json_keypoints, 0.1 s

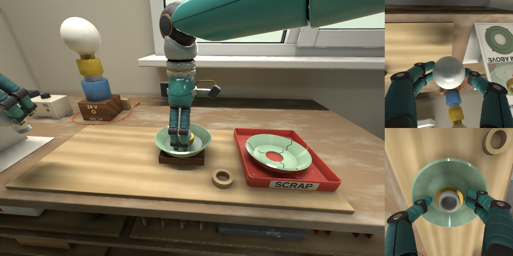R 533 94 63, 0 -1 -100, -100 -5 0, 66, tips 0 -42 146, 12 41 147, -12 41 147. L 407 403 162, 37 17 -91, -6 99 16, 51, tips 0 35 145, 12 -33 146, -12 -33 146. Base. Head 9 29. Camera 196 15 277, 86 14 -49, 16 -99 0
{"right": {"points": [532.8, 94.3, 183.1, 575.8, 95.6, 63.2, 490.4, 91.7, 63.1], "thumb": [0.0, -41.8, 145.6], "index": [11.5, 41.1, 147.0], "middle": [-11.5, 40.6, 146.7]}, "left": {"points": [362.4, 382.8, 272.0, 404.7, 438.2, 168.1, 408.9, 368.6, 156.7], "thumb": [0.0, 35.0, 145.4], "index": [11.5, -33.0, 146.1], "middle": [-11.5, -32.5, 146.2]}, "base": [0.0, 0.0, 0.000], "head": [0.165, 0.510]}

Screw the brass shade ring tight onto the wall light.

{"right": {"points": [532.7, 94.4, 183.1, 575.9, 96.4, 63.1, 489.8, 91.2, 63.1], "thumb": [0.0, -42.6, 145.5], "index": [11.5, 40.9, 147.0], "middle": [-11.5, 40.3, 146.7]}, "left": {"points": [362.2, 382.7, 272.3, 405.1, 430.9, 167.3, 408.4, 375.6, 158.3], "thumb": [0.0, 17.1, 140.7], "index": [11.5, -18.9, 143.1], "middle": [-11.5, -17.9, 143.3]}, "head": [0.167, 0.509]}
